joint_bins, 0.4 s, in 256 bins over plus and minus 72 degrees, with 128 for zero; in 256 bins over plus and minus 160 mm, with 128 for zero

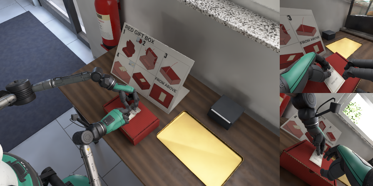R joints 21 17 -44 126 -25 -85 49, 482 -54 110, 45 -5 -89, 89 -9 45, 35, tips 15 22 124, 24 72 126, 6 72 126, -10 40 66, -22 39 59. L joints 63 26 -61 75 88 -51 15, 565 -37 86, -31 -54 -78, -87 50 0, 6, tips 15 -37 125, 23 -56 125, 7 -61 128, -10 -40 66, -22 -39 60. Torso joints 286. Base. Camera 219 -409 925, 42 39 -82, 64 -77 -3

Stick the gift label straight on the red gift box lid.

119 143 146 133 160 137 115 99 128 128 128 128 128 128 128 128 128 128 128 128 128 128 128 128 128 128 128 129 128 127 27 128 128 128 128 128 128 128 131 127 128 128 128 128 128 128 128 128 128 128
